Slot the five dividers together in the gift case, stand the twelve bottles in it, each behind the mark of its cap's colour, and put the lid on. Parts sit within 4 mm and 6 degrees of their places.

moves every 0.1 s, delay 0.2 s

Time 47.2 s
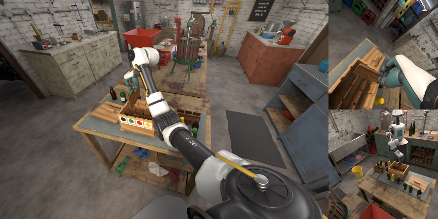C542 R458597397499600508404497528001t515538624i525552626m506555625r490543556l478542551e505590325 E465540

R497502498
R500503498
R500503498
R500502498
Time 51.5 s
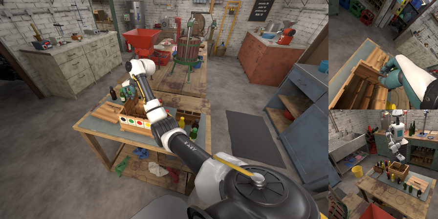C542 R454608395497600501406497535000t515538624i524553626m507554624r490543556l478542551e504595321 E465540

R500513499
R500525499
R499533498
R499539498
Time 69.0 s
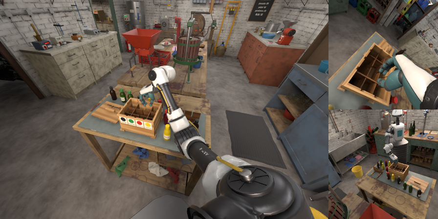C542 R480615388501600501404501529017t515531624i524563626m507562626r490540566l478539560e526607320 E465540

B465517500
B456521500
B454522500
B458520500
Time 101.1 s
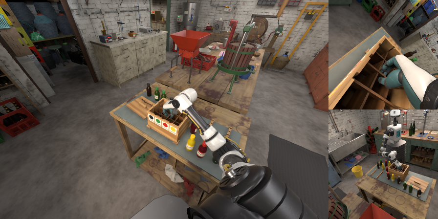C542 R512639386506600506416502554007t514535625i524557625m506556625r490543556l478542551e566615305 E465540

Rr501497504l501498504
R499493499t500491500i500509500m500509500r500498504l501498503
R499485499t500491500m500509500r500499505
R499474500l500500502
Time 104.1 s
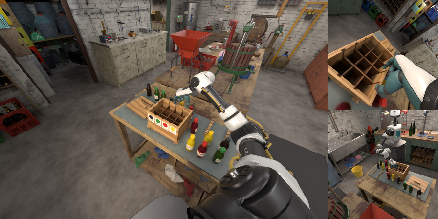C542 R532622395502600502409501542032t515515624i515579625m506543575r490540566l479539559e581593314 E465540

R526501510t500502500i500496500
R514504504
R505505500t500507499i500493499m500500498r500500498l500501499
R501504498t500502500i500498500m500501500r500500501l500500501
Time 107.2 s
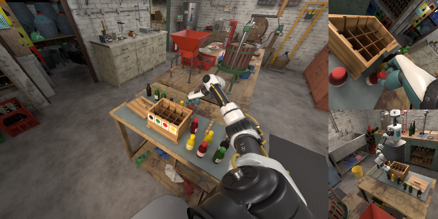C542 R550634403500600500407500536008t515531624i515564625m506543572r490540564l479539557e576592318 E465540

R500476498m500500497r500500497l500500498
R499461498
R499449498i502482494m500500497r500501497l500501498
R498444497
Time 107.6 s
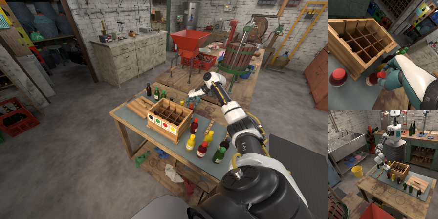C542 R550629403500600500407500536007t515532624i516565626m506544568r490540560l479539554e577591318 E465540

R495442496m500500497r500501498l500501498
R490444494
R482448491m500501498r499501498l500501499
R472454487
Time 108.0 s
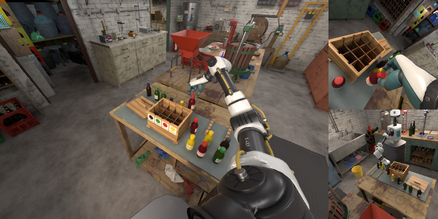C542 R549608402500600500407500536007t515532624i516565625m506544565r490541558l479540552e578584320 E465540

R463466484
R459482482m500501499r500502499l500501500
R461496483
R469503486500500501500
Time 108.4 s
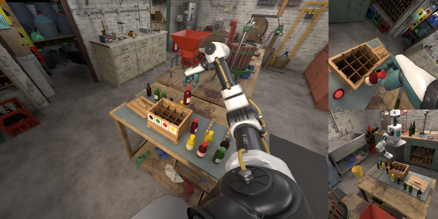C542 R537592398500600500407500536008t515532624i516565625m506545563r490542556l478541551e574582324 E465540

R480505490
R490505494
R496503497
hold
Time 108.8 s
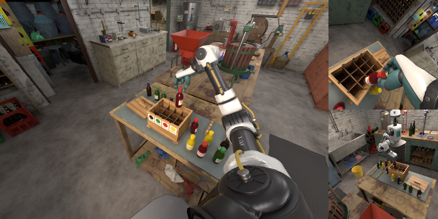C542 R526594393500600500407500536008t515532624i516565625m506545562r490543556l478542551e572587323 E465540

hold
hold
hold
hold
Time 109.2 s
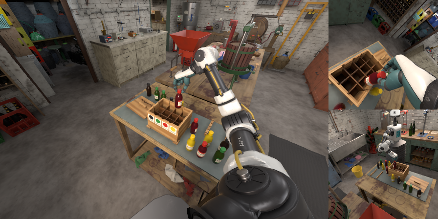C542 R526595393500600500407500536008t515532624i516565625m506545562r490543556l478542551e572587323 E465540

R500503498500499500500
R500510499
R501519499
R501525499
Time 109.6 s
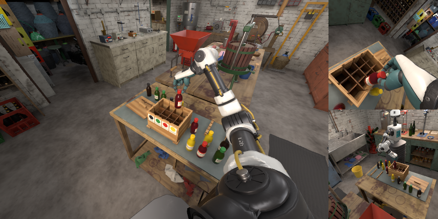C542 R526596393500600500406500535008t515532624i516565625m506545562r490543556l478542551e572588323 E465540

R501526499
R500524499
R499526499t503517495
R499530498
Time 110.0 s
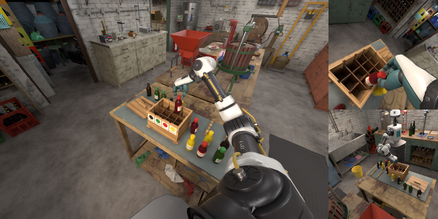C542 R526607394500600500406500535008t515532624i516565625m506545562r490543556l478542551e574591320 E465540

R499535498
R500537498
R500533498
R500526498
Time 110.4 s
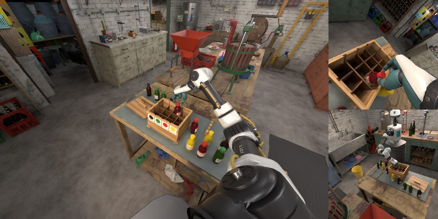C542 R526620394500600500406500535008t516532624i516565625m506545562r490543556l478542551e575595317 E465540

R500517499
R500511498
R499504498
hold
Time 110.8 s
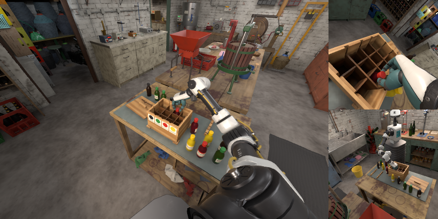C542 R526631394500600500406500535008t516532625i516565625m506545562r490543556l478542551e574600314 E465540

hold
R500499499t500509498i501491498
Rt501500500i500499500
Rt500498500i500502500
Rt500496500i500504500
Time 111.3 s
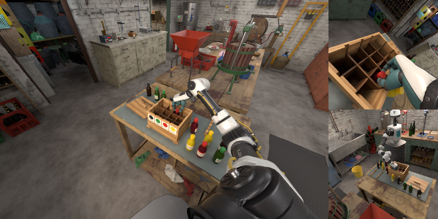C542 R526632394500600500406499535008t516531625i515565625m506545562r490543556l478542551e574600314 E465540

Rt500494500i500505500m500499503r500499502l500499501
Rm500499506r500496504l501498505
Rt499497500i500501500r500499505l500499503
Ri500499500m500500506r500499503l501499505
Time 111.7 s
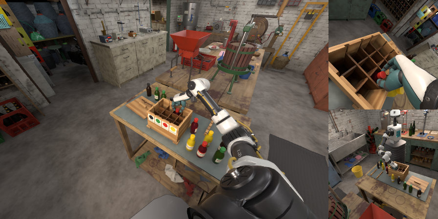C542 R526632394500600500406500535013t516528625i515568626m506545562r490543556l478542551e574600314 E465540

R499495498m500500502r500501504l501499504
R499488499m500500502
R499481501500503500500t500499500i500501500m500500502r500500503l500499502
R498475504500507500500r500500502
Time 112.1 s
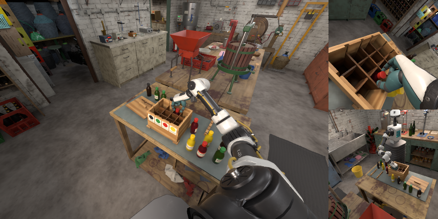C542 R526632394500600500406500535018t515524625i515570626m506544570r490541561l478540557e574600314 E465540

R497476508500512500500m500500502l500500501
R496481512500516500500m500500502r500499501
R495488515500518500500r500499501
R494492517500519500500m500500502
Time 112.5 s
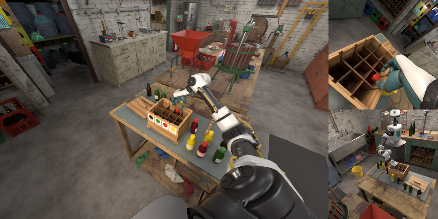C542 R525624396500600500410500543019t515523625i515571626m507544572r490541565l478539559e574598316 E465540

R494494518500519500500r500500501
R494495518500519499500
R494496518501519499500
R494497518501519499500
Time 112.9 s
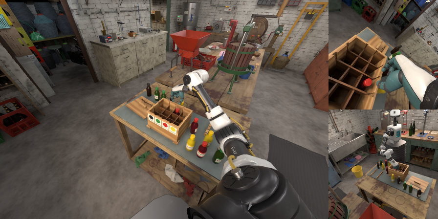C542 R524621403499600500424500565019t515523625i515571626m507544574r490540566l478539559e566601318 E465540

R495498518501519500500
R495499518500519500500
R495500518500519500500
R494500518500519499500
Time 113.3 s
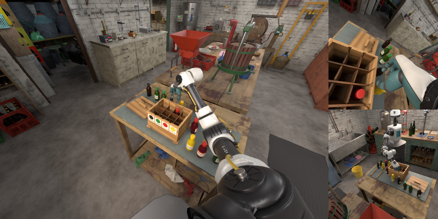C542 R522620411500600500444500583019t515523625i515571626m507544574r490540566l478539559e555603321 E465540

R494500518501519499500
R494500518501519499500
R495501517500516499500
R495502515500511499500
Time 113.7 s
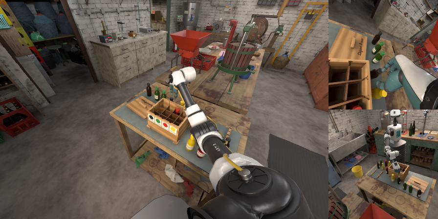C542 R520621419500600500468500595019t515523625i515571626m507544574r490540566l478539559e543602324 E465540

R496503510
R498504504501502500500
R500503500
hold
